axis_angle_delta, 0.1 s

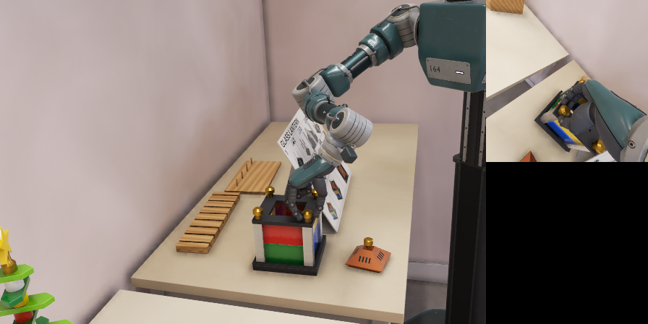R 586 30 160, 0 1 -100, 83 -56 0, 22, tips 15 28 124, 23 66 125, 6 65 125, -10 43 56, -22 41 51. Base. Camera 1222 891 714, -45 -81 -36, -85 51 -9

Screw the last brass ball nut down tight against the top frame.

position: 0.0 -0.2 0.1; rotation: -0.01 0.00 1.00 27.9; gripper: 2.7; thumb: 0.0 -0.3 0.0; index: 0.0 0.3 0.0; middle: 0.0 0.2 0.0; ring: 0.0 -0.1 0.0; little: 0.0 0.0 0.0
base: 0.0 0.0 0.0
